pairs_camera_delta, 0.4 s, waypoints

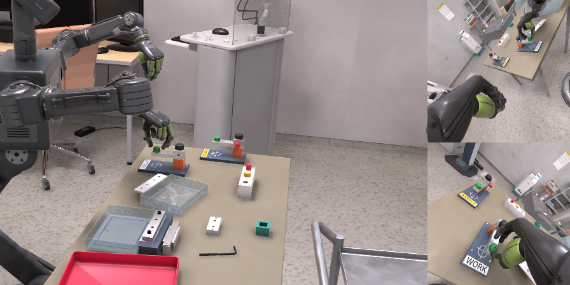R -181 4 1789, -5 94 34, 99 9 -13, 29, tips 15 25 125, 24 69 126, 6 69 125, -10 40 64, -21 39 59. L -244 -247 2105, -5 93 37, -77 -27 58, 0, tips 15 -42 124, 24 -50 125, 6 -50 125, -10 -41 60, -21 -40 55. Base. Camera 759, 5 -93 -37

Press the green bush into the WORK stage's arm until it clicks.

R: position x=-2 y=-8 z=-3 rotation rx=+1.4 ry=+0.0 rz=+0.2 grip=+1 thumb thumb_x=+0 thumb_y=+0 thumb_z=+0 index index_x=+0 index_y=+0 index_z=+0 middle middle_x=+0 middle_y=+0 middle_z=+0 ring ring_x=+0 ring_y=+0 ring_z=+1 little little_x=+0 little_y=+0 little_z=+1 | L: position x=+0 y=+0 z=+0 grip=+1 thumb thumb_x=+1 thumb_y=-4 thumb_z=-1 index index_x=-1 index_y=+2 index_z=-1 middle middle_x=+0 middle_y=+1 middle_z=-1 ring ring_x=+0 ring_y=+0 ring_z=+0 little little_x=+0 little_y=+0 little_z=+0 | base forward=+0 left=+0 turn_left=+0.0
